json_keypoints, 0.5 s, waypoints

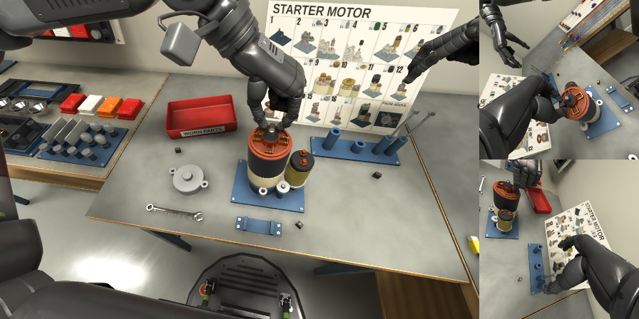R 461 -272 1063, 0 1 -100, 56 83 1, 92, tips 15 -7 124, 23 100 125, 6 100 125, -10 40 66, -22 39 60. L 380 4 1020, 0 -2 -100, 0 100 -2, 6, tips 15 -33 125, 15 -63 126, 6 -44 67, -10 -42 60, -21 -41 55. Base. Camera 139 12 1267, 53 12 -84, 17 -98 -3
{"right": {"points": [461.3, -272.4, 1183.0, 429.7, -318.0, 1062.7, 492.9, -225.3, 1063.3], "thumb": [15.1, -7.0, 124.3], "index": [23.4, 100.2, 125.5], "middle": [6.3, 100.1, 125.3], "ring": [-9.6, 40.2, 65.9], "little": [-21.6, 39.1, 59.7]}, "left": {"points": [380.3, 6.8, 1139.8, 379.8, 16.7, 1019.5, 379.8, -8.8, 1020.1], "thumb": [15.1, -32.8, 125.0], "index": [15.4, -62.6, 125.5], "middle": [6.4, -44.1, 67.1], "ring": [-9.6, -41.7, 59.9], "little": [-21.5, -40.9, 54.6]}, "base": [0.0, 0.0, 0.000]}

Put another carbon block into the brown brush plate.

{"right": {"points": [461.3, -272.4, 1182.9, 429.8, -318.1, 1062.7, 492.9, -225.4, 1063.2], "thumb": [15.0, -7.3, 124.8], "index": [23.4, 100.9, 125.8], "middle": [6.3, 100.2, 125.3], "ring": [-9.7, 40.4, 65.9], "little": [-21.5, 39.1, 59.8]}, "left": {"points": [380.2, 6.6, 1149.9, 379.7, 17.2, 1029.7, 379.7, -9.8, 1030.3], "thumb": [15.2, -30.2, 124.4], "index": [14.9, -62.7, 125.1], "middle": [6.4, -43.3, 73.7], "ring": [-9.5, -39.7, 64.9], "little": [-21.5, -38.8, 58.6]}}
